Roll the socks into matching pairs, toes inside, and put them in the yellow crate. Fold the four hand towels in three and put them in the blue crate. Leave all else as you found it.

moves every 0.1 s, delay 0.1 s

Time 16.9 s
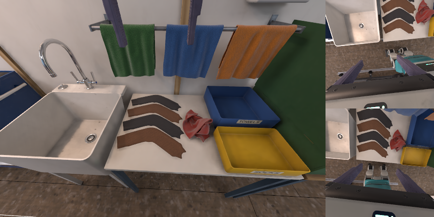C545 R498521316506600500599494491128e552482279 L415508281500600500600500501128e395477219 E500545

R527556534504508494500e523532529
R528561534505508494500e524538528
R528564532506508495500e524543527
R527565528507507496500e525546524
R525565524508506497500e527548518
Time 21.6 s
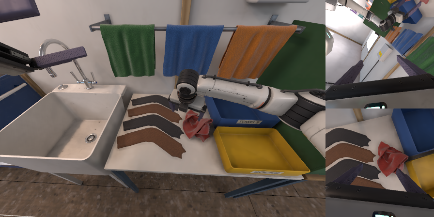C545 R531609347517593533589500454128e590550298 L449515319593487534484568571128e364533226 E500545

L504524548448494464500e501529520
L511534543447496464500e504527522
L519544536447498465500
L526554529447499468500
L527558523448498472500
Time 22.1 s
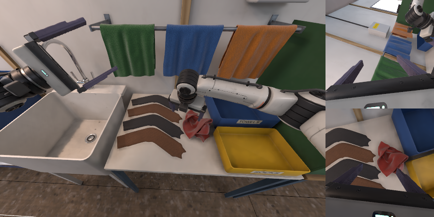C545 R531609347517593533589500454128e590550298 L454530347571480567549583473128e365550238 E500545

L521557519453494479500e510515524
L512556517459491486500e510509523
L506553513463489490500e509506521
L503552509466487493500e510506521
L501550503468486496500e510503521
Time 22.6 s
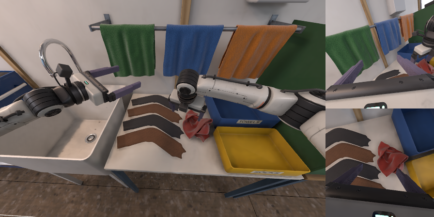C545 R531609347517593533589500454128e590550298 L464562357560517578578513438128e371558252 E500545

L499547498470486498500e510501521
L497544493472486499500e510500520
L496541489474486500500e510499519
L494536486477486502500e511498518
L492532484479486503500e511498517
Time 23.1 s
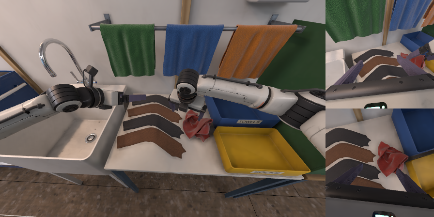C545 R531609347517593533589500454128e590550298 L464587355541557571591479464128e376559263 E500545

L491528482481486504500e511497517
L489523482483486505500e511498516
L488518482485487506500e509496514
L488515482487488507500e509494514
L488512484490488507500e508496512
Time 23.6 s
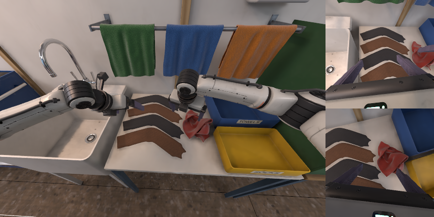C545 R531609347517593533589500454128e590550298 L458602345518582555598479498128e382557271 E500545

L488509485491489506500e508497510
L488506486492491506500e507496509
L488504487493492506500e506496508
L489503489494493505500e504495506
L491501491496494504500
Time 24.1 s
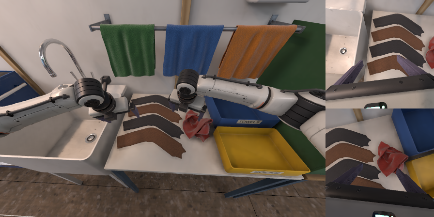C545 R531609347517593533589500454128e590550298 L452606337498591542598493520128e385555277 E500545

L492500492497495504500
L494501494497497503500
L497501497498498502500
L499500499
hold
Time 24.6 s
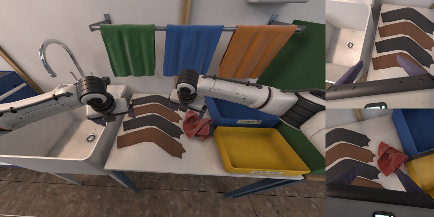C545 R531609347517593533589500454128e590550298 L448607333489593536596500528128e387554278 E500545

hold
R497506507500501500460 L500507515500500500460
R493511515500502500460 L501514531500500500460
R492514518500502500460 L502518536500500500460
R492514517500502500500 L501517535
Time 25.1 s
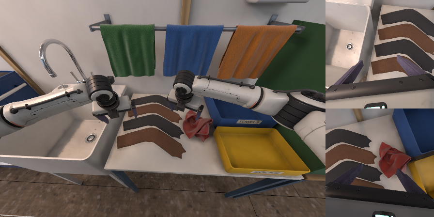C545 R529612351518593533588500452125e587551298 L448611342489593535596501529128e389555280 E500545

R493513516500502500460 L501516535501500500460e513502510
R492512517501501500466 L501517536501500499460
R492513518501501500500 L502516536
R492513517501502500500 L502517535
R493512517 L501517536
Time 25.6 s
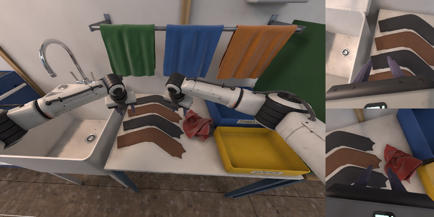C545 R525620361519593532586499449058e577554301 L448620361489593535596500529058e398558287 E500545

R493513517500501501500 L501517536
R493513517500502501500 L501516536
R493513516501502500500 L502516534
R494520513 L501520526
R497528510 L501523517
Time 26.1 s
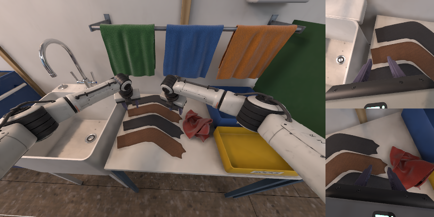C545 R521628370520593531584500446058e566557301 L449630380490593535596500529058e413561294 E500545

R498530509 L501525513
R498528508 L501524512
R499517505 L501514508
hold
hold
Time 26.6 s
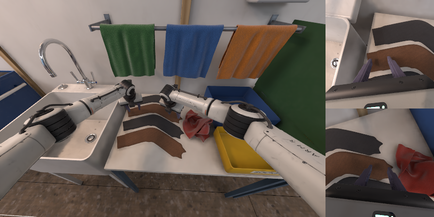C545 R520641374520593532584500446058e558563299 L449641386490593536596500529058e423565296 E500545

hold
R499504501 L500504500
R498507502 L500508500
R498509501 L501509501
R499509501 L501508501
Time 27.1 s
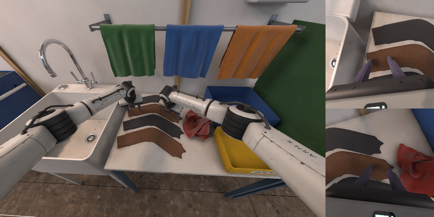C545 R519642374520593532585500447058e556564299 L449643386490593536596500529058e423566295 E500545

R498508501 L501508500
R498507502 L500507500
R499505501 L501505500
hold
hold
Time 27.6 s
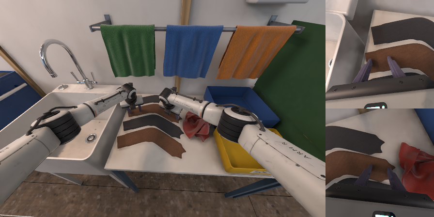C545 R519645375520592532584500446058e553565299 L449645387489593536596500529058e426567296 E500545

hold
R499503500499500500497 L500503500499500500497
L500502500499500500496
R499502500 L501502500500500500508
R500502500500500501496 L501502500500500500508
L500502500500500500497
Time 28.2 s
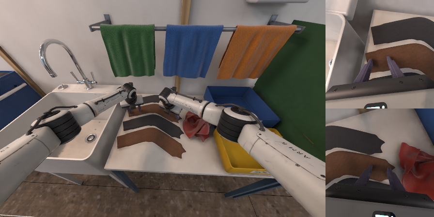C545 R519645375520593532585500447055e553565299 L449645386489593536596500529054e426567296 E500545

R500502500500500500497
hold
R500502500499500500497 L500503500499500500497
hold
R500502500500500500497 L500502499500500500497
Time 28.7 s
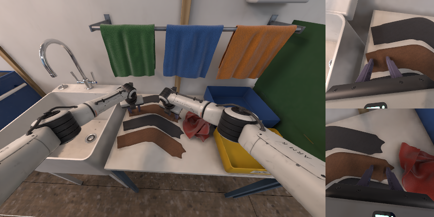C545 R519645375520593532584500446048e553565299 L450645387489593536596500529048e426567296 E500545

hold
R500502500500500500497 L499502500500500500497
hold
R500502500499500500497 L499503499499500500497
hold
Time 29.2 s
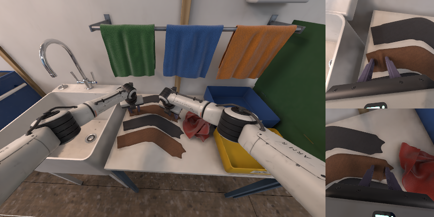C545 R518645375520593532584500446042e553565299 L450645387489592537596500529042e425567296 E500545

R501502500500500500497 L500502500499500500497
hold
R501502499500500500497 L500502499500500500497
hold
R501502500499500500497 L499502500500500500497
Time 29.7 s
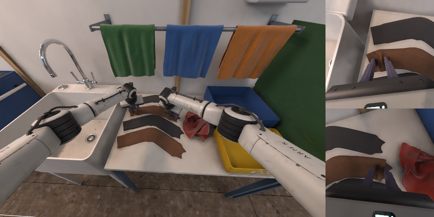C545 R518645375520593532585501447034e554565299 L450645386489593536596500528034e426567296 E500545

hold
R500502500500500500497 L499503500499500500497
Re501497501
R501502499500501500497 L500502499500500500497
hold
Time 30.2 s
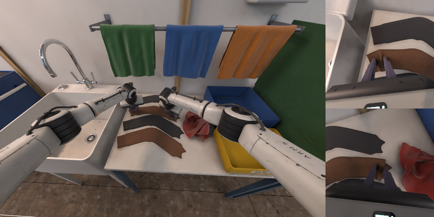C545 R518645375520593532585501447028e554565299 L450645387489593536596500528028e426567296 E500545

R501502499499500500497 L499502500500500500497
hold
R501502500500500499497 L499503499499499500497
Le501497502
R500502500499500500497 L499502499500500500497
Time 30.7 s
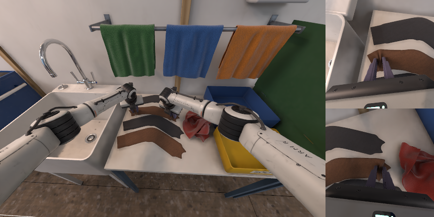C545 R518645375520593532585500447019e554564299 L450645387489593536596500528020e425567296 E500545

hold
R501502499500500500497 L499503500499500500497
hold
R501502500500500500497 L499502500500500500497
hold
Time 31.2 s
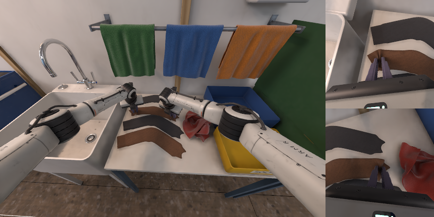C545 R518645375520593532585501447014e554564299 L450645386490593536596500528014e425566296 E500545

R501502500499501500497 L499502500499500500497
hold
R501502500500500499497 L499503500500499501497
hold
hold
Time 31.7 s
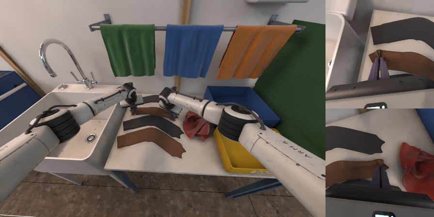C545 R518645375520593532584500446003e553564299 L450645387489593536596500529005e425566296 E500545

hold
hold
R501502500499500500508 L499502499499500500508
R500496501499500500506 L500497500499500500506
R497486503 L501486501
R495477504500500500506 L502476503
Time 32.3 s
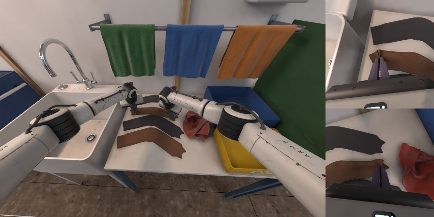C545 R518643375520593531585500447004e553564299 L450644386489593536596500529005e425566296 E500545

R494473504 L503474503
R495473501500500501500 L504474499500500499500
R494473496501500503500 L503473492500500496500
R494473491501500505500 L502472488500500494500
R495472490501500506500e525488503 L502472487499500494500
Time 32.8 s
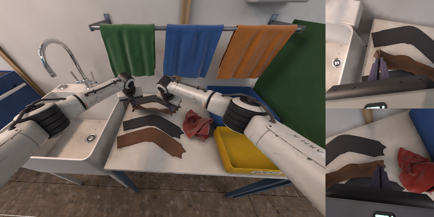C545 R515629375517593533585503447004e556558301 L452629385493593536596496529006e420561296 E500545

R496478486500500506500 L502478484498501494500
R496489481499500506500 L501488480498501495500
R497496477499500505500 L499496477498500495500e477500490
R498497476499500505500 L499498476498500495500e477499489
R498496476499500505500 L500497476497501495500
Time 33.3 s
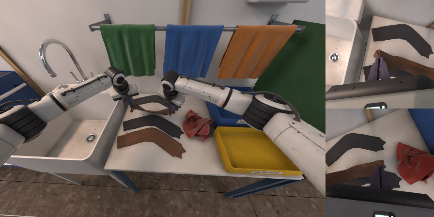C545 R513620365507594533584513447004e570556301 L452620374502594534595487528006e407559292 E500545

R497497476499500504500 L500497475497501495500
R497499476499500503500 L499498476498500497500
R497500477 L499501477
R497502478 L500502478
R498503478e507501498 L500502478
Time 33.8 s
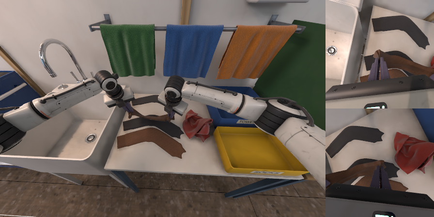C545 R511619352501595533583517447004e579559299 L452620361508595532594483528006e397560285 E500545

R498502478 L500502478
R497501478 L500502478
R498502483 L499501483
L499501492
hold
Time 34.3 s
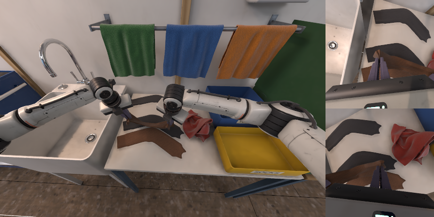C545 R510620341501595532583517447004e581560298 L452620350507595532594483528006e391561280 E500545

R499500500
hold
L501500500500500499500
hold
hold
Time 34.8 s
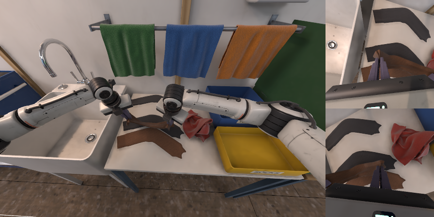C545 R510620341501595532583517447004e581560298 L452620350508595531594483528006e390561280 E500545

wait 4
R500504494 L500504494
R499508488 L500508488
R499510486 L499509486
R499510486 L500509486
R499509486 L500510486
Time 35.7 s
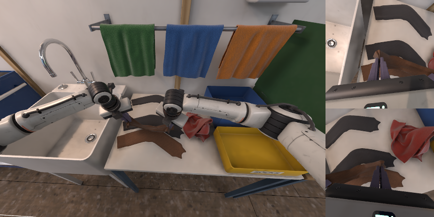C545 R510623337501595532583517447004e582562297 L452623346508595531594482528006e389562277 E500545

R499509487 L500510486
R499512487 L500511487
R499514487 L500513488
R500514488 L499514488e495501494
R499513488e503505497 L499514488
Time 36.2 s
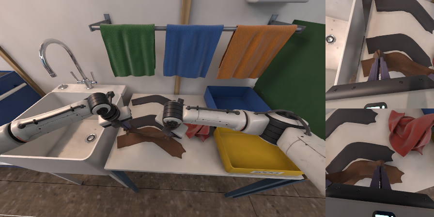C545 R509629330501595532583517447004e583566296 L452629339508595531594483528006e386565273 E500545

R499513490500500501500e502504497 L499513490
R500513492 L500513491
R500513493 L500513493
R500513493 L499513493
R499512494 L499511494
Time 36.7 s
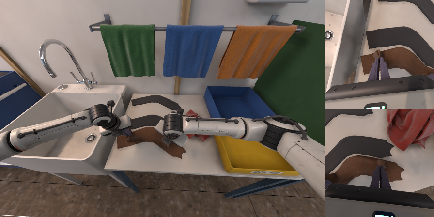C545 R509637324501595532583517447004e583570294 L452637333508595531594482528006e384566270 E500545

R499510496 L500510496
R500509497 L500510497
R500509497 L500509497
R500505498 L500505498
hold
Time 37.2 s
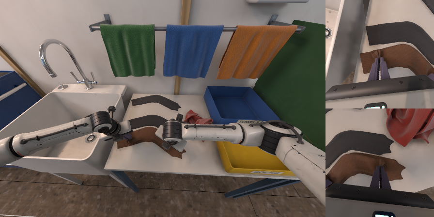C545 R509643322501595532583517447004e583573292 L452643331508595531594482528006e384569268 E500545

R500500500
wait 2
R499501498 L500501498
R498502496 L500502496
R498501496 L500502496
hold
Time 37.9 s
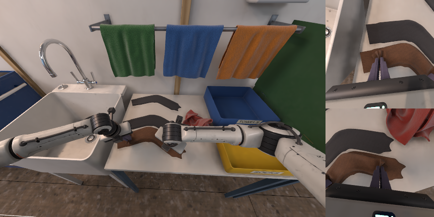C545 R509644321501595532583518447004e583574292 L451644330508595531594482528006e384569268 E500545

R500500500
hold
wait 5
R506500496498500496540 L494500498499500505540
R511501493495500492540 L487501497497500510540
R512501492494500490540 L485501496497500511540
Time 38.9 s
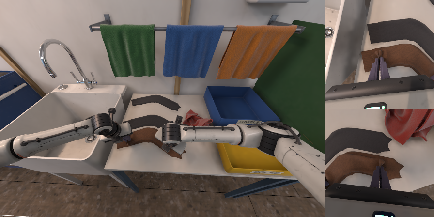C545 R510644319505595530584513447004e582574292 L450644329503595530595488528006e384569268 E500545

R512500492494500491540 L485501496497500510540
R507500495496500495535 L492500498498500506529
hold
R501500500 L499500500
hold
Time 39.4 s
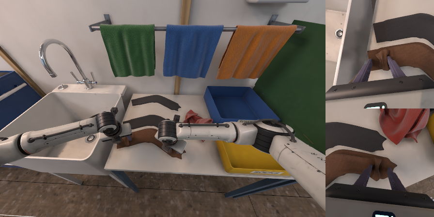C545 R514644317514596523584500446058e579573294 L445644328492596526596500529058e387569271 E500545

hold
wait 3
R500497500495500503500e505494502 L500497502495500499500
R500494500491500505500 L500493504490500497500
R500495500494500504500 L501494503492500498500
hold
